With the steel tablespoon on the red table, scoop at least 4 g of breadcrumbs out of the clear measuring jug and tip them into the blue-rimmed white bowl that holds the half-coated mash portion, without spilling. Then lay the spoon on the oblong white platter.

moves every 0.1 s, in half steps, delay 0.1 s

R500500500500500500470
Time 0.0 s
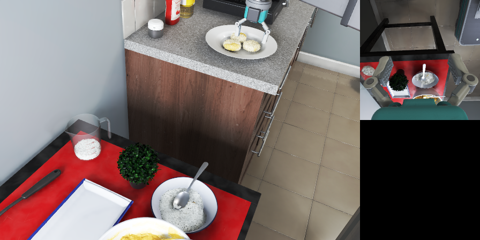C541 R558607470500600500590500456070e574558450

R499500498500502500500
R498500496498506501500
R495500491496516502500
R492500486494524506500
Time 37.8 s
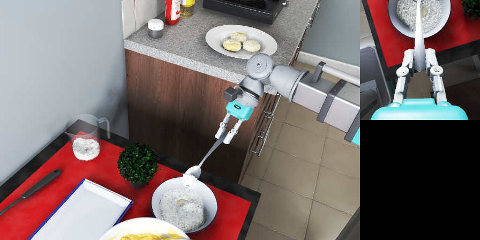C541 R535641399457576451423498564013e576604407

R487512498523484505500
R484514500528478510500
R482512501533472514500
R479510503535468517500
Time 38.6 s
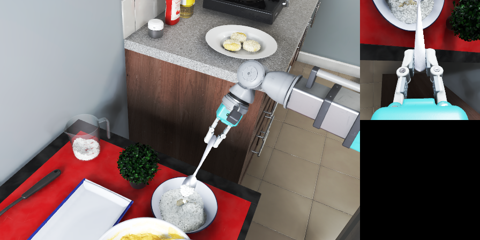C541 R528645400456584467410461522013e571604401

R482496501529462523500
R484492500527460524500
R486492499527460524500
R487492498524462523500
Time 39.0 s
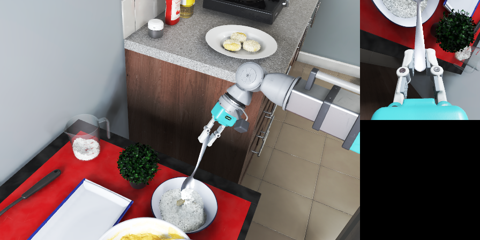C541 R524644400450582471418445487013e570604399

R487492498523464521500
R489492497519470517500
R494494497512476514500
R496494497509482509500
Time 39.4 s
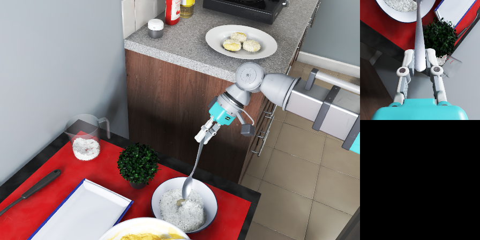C541 R522643399446579470433438459013e569604399

R496496497507486508500
hold
hold
R504498503497504499500
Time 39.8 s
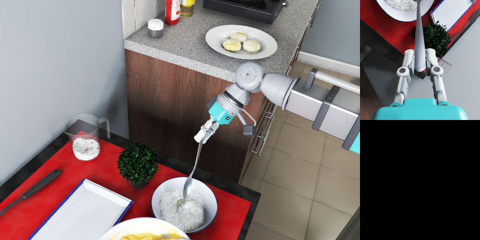C541 R522642399445577469439437452013e569604399

R506498506492510498500
R510496510484518493500
R512496514475526488500
R512496518467534486500
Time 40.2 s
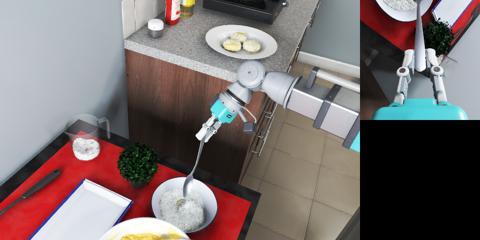C541 R523642400445577468433436463013e571604401

R513494523464540484500
R513492523461540483500
R509490520459538484500
R503488521457538485500
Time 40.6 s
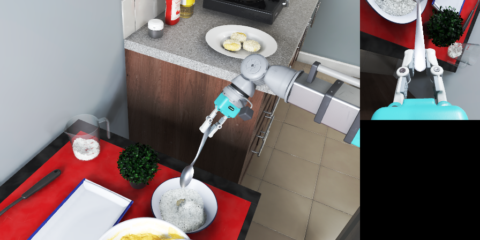C541 R526640405444574463420440502013e573604406

R496486525457538485500
R487484526457538485500
R476486527457538485500
R459490529461538483500
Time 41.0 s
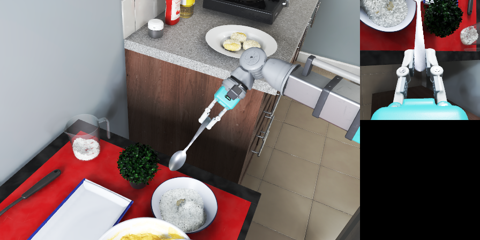C541 R524637410441568457420456541013e573604414

R443494534464540481500
R429498537469540481500
R419498540470540482500
R411498542473538485500
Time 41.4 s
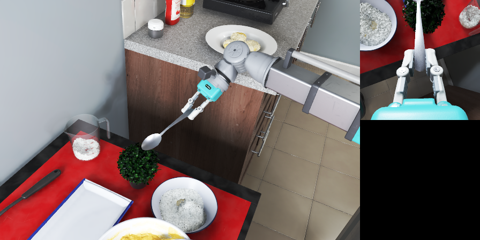C541 R509636419437565458435485574013e559604423

R410498543478536489500
R407498542484532493500
R405498543488528495500
R404502541495524496500
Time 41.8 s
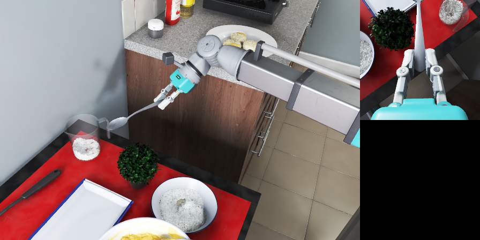C541 R491636427433565464452498588013e546604428

R411506538502520495500
R423510531503516494500
R438510525503512494500
R460508515503508494500
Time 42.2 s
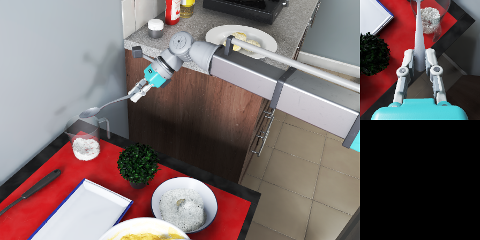C541 R473638434432568474464500593013e529604432

R478504510503506496500
R491502505
hold
hold
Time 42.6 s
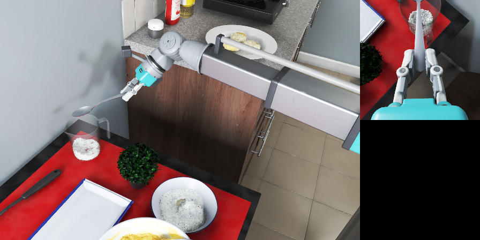C541 R469639436433570477468500595013e523604433

hold
R500504496505500497500
R501508493511500496500
R501514486523502492500
R501518481531504490500
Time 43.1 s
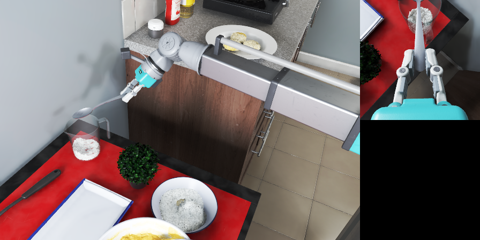C541 R469640435434572480468496595013e522604431

R499518478536504487500
R496516477538504486500
R495514475537504484500
R493510474534504483500
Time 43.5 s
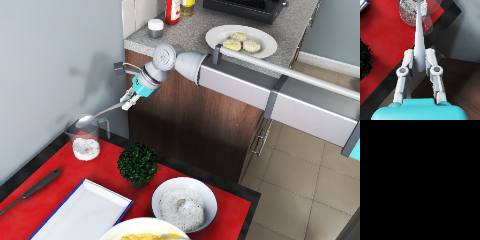C541 R469643431440580501469476592013e520604418

R488506475534504483500
R487504473536504482500
R485502472534504479500
R481500474531502478500
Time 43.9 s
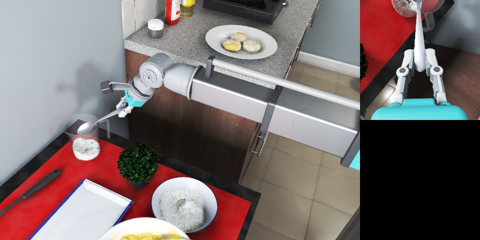C541 R466645425451584524467456584013e514604403

R477500479529502475500
R476498481526502472500
R474500482524500469500
R473500485520498466500
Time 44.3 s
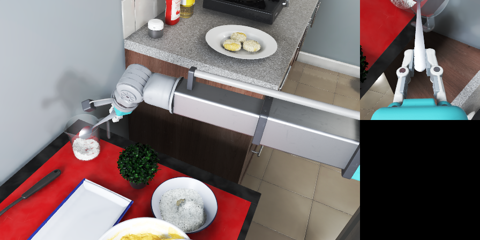C541 R462645421467584544459446574013e502604391

R470500491515498465500
R470500499509496463500
R471502509505496463500
R472506515498494462500
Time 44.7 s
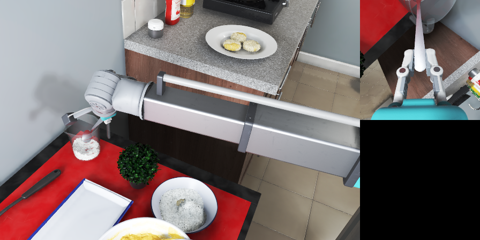C541 R455645419491584553442452566013e482604386

R473510526490492465500
R475512537483492468500
R481514540479496479500
R490516535476498490500
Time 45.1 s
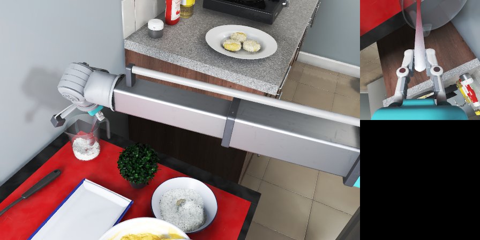C541 R450647424508588548430471565013e471604393

R501512518482504505500
R508508498490512515500
R512508489491516521500
R511510491486520524500
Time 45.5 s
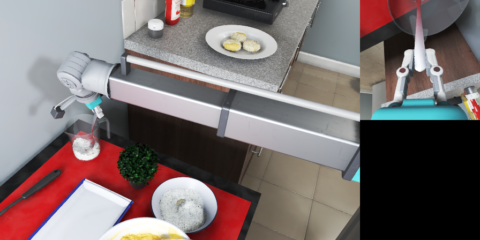C541 R449650428508593536432479570013e469604402

R508510498480522522500
R504510503477522520500
R499510507474522514500
R495508507471520509500
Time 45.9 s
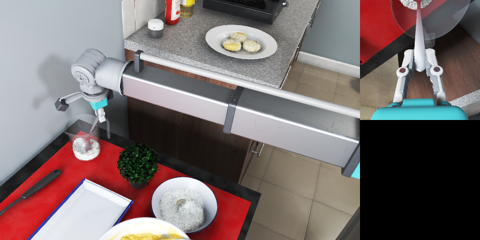C541 R451652427497598520449481584013e477604410

R491506509470518507500
R493502513469518510500
R509496516474512519500
R525492516479504528500
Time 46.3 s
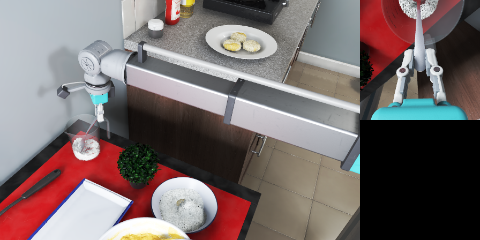C541 R450653429492600501461496592013e477604419

R535486515483500535500
R535482515485500535500
R532476512486500537500
R529472511486500537500
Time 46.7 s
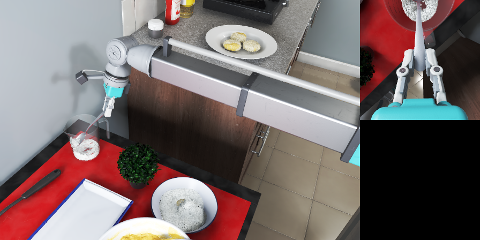C541 R456651433470595488463500593013e493604427

R535466513486500537500
R541464516485500535500
R543460515485500535500
R538458515486500537500
